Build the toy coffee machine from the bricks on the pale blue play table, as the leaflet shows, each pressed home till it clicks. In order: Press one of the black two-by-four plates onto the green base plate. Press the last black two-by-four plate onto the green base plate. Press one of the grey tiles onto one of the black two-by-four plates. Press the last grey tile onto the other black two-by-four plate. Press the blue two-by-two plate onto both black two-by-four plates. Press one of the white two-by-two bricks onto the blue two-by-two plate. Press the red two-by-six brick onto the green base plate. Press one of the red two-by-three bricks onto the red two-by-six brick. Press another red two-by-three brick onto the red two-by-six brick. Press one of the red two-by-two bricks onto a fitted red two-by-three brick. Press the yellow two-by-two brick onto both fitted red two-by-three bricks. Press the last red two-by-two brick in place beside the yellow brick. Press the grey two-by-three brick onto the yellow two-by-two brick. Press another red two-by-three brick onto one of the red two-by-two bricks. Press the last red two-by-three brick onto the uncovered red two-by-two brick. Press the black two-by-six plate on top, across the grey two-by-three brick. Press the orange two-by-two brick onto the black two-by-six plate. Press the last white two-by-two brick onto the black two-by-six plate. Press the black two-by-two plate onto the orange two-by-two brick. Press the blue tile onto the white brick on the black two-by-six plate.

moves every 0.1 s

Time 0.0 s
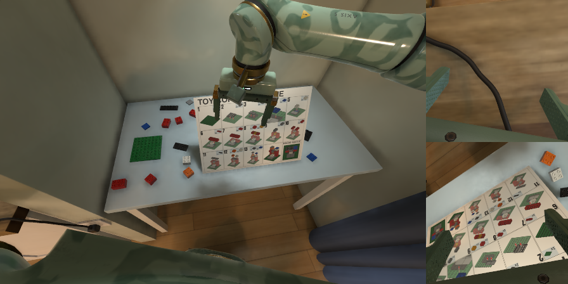C554 R517580326500600500401500516110e582528295 L332609283500600501401499517110e374577228

hold
L500494498501501500500
L501484495503502499500e495487488
L502478488505503499500e495481477
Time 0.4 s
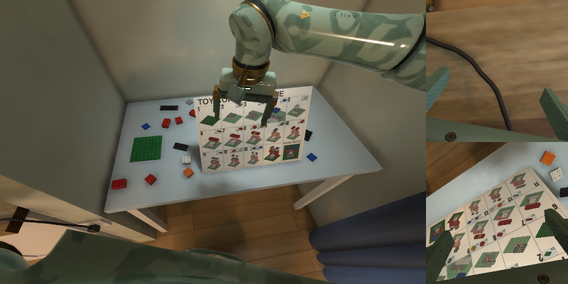C554 R517580326500600500401500516110e582528295 L332604282500600503402500519110e373575226

L504478479507504498500e500484470
L507484465504500498500
L511492451499492500500
L515504443492483501500
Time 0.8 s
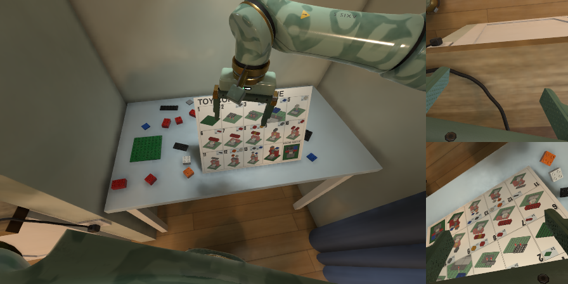C554 R517580326500600500401500516110e582528295 L336599266500600506401499514110e376570210

R501499499 L519515440485478500500e519487457
L523524442481477499500e517489467
L526530448480479498500e516491473
L529536453481483497500e516496478
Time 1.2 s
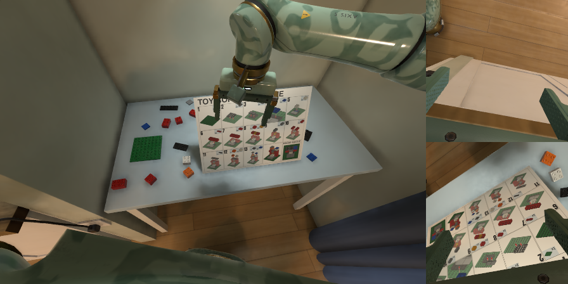C554 R517580326500600500401500516110e582528295 L345610243503598481401500483110e383566195

L531539457483488497500e516502484
L532542463486494497500e521512486
L532543470489499497500e522517490
L533546474491505497500
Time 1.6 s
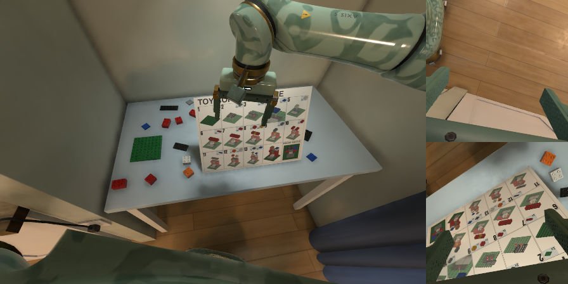C554 R517580326500600500401500516110e582528295 L358628228509593463403500476110e392570189

L532546478493510498500
L533547482495514499500
L533548485497516499500
L533549487498519500500
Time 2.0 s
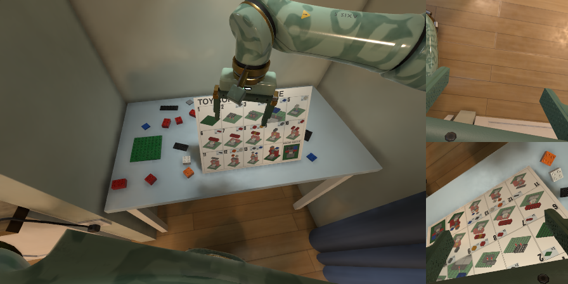C554 R517580326500600500401500516110e582528295 L372649221502590456400501497110e410585187

L532549489499521500500e551521498
L532549491500523500500
L532550492501524500500
L531549492502525500500
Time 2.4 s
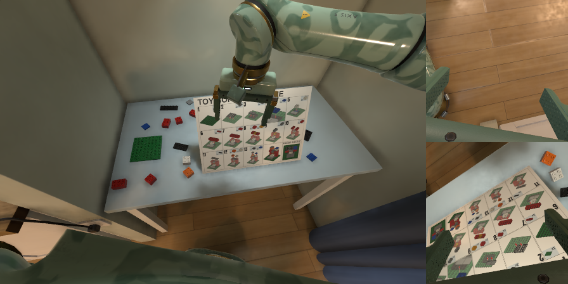C554 R517580326500600500401500516110e582528295 L385670217487590457404501530110e426589185

L531549493502526500500
L532549495503527500500
L532550497503528499500
L532550497503528498500
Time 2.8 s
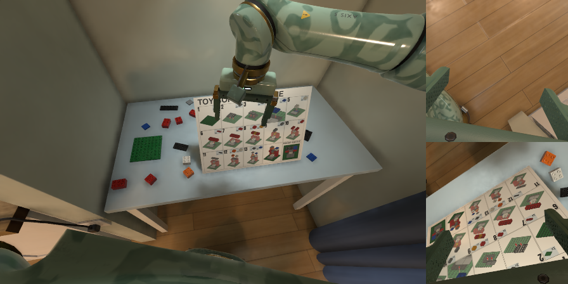C554 R517580326500600500401500516110e582528295 L399691215473591468424500565110e427588184

L533550498503528497500
L531545499503526497500
L526539500503523498500
L521530500502518498500
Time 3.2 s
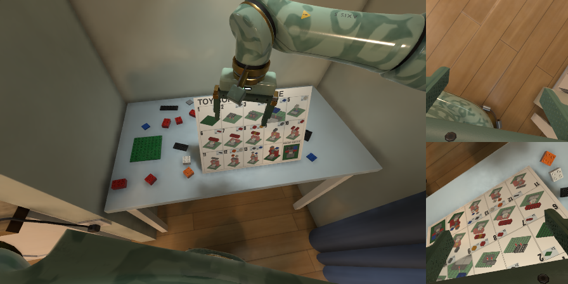C554 R517580326500600500401500516110e582528295 L411710214467593482452500588110e427594190

L516523500501513498500
L510513500501508499500
L504505499
hold
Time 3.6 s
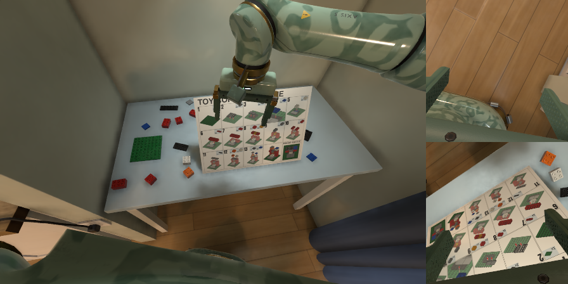C554 R517580326500600500401500516110e582528295 L415715214466593486461500592110e428597193

hold
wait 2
B500500501
B502501508
B505502519
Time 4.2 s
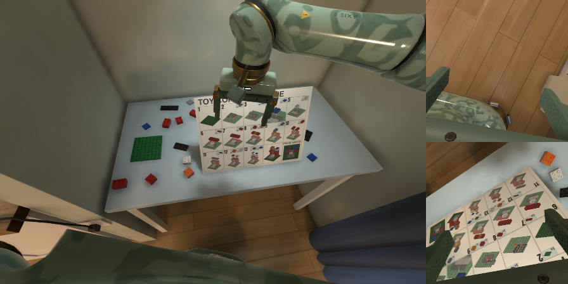C554 R517580326500600500401500516110e582528295 L414715214466593486460499592110e428597193

L500500501 B509504533
L500500501 B512506545
B515508556
B517509565
